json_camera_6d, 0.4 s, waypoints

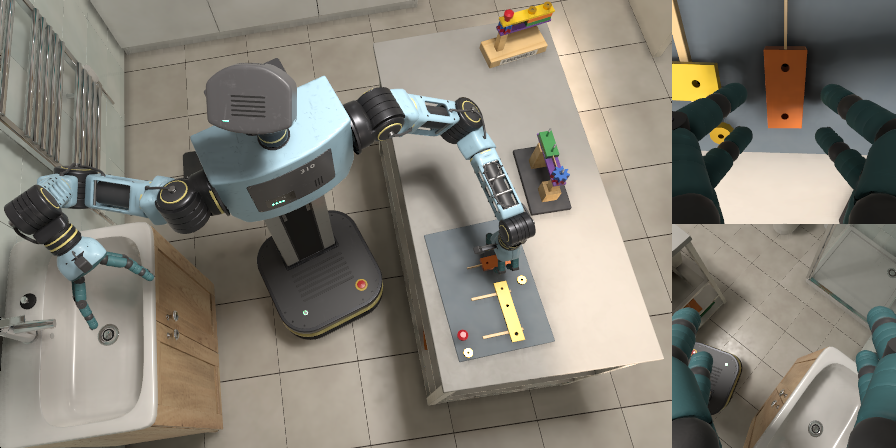R -419 138 1078, 49 74 46, -70 65 -30, 112, tips 19 -66 131, 19 66 131, -19 66 131, -19 -66 131. L 457 91 1573, 7 36 93, -22 -90 37, 50, tips 18 33 131, 19 -33 131, -19 -33 131, -19 33 131. Base. Camera 2379, -7 -36 -93
{"right": {"position": [-0.419, 0.138, 1.078], "rotation": [0.527, 0.175, -0.832, -0.696, 0.650, -0.305], "gripper": 0.112, "thumb": [0.019, -0.066, 0.131], "index": [0.019, 0.066, 0.131], "middle": [-0.019, 0.066, 0.131], "ring": [-0.019, -0.066, 0.131]}, "left": {"position": [0.457, 0.091, 1.573], "rotation": [-0.973, 0.232, -0.015, -0.221, -0.902, 0.370], "gripper": 0.050, "thumb": [0.018, 0.033, 0.131], "index": [0.019, -0.033, 0.131], "middle": [-0.019, -0.033, 0.131], "ring": [-0.019, 0.033, 0.131]}, "base": [0.000, 0.000, 0.000]}

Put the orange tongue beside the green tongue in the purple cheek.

{"right": {"position": [-0.419, 0.138, 1.078], "rotation": [0.527, 0.174, -0.832, -0.696, 0.650, -0.305], "gripper": 0.112, "thumb": [0.019, -0.066, 0.131], "index": [0.019, 0.066, 0.131], "middle": [-0.019, 0.066, 0.131], "ring": [-0.019, -0.066, 0.131]}, "left": {"position": [0.460, 0.105, 1.614], "rotation": [-0.973, 0.232, -0.015, -0.221, -0.902, 0.370], "gripper": 0.050, "thumb": [0.018, 0.033, 0.131], "index": [0.019, -0.034, 0.131], "middle": [-0.019, -0.033, 0.131], "ring": [-0.019, 0.034, 0.131]}, "base": [0.000, 0.000, 0.000]}
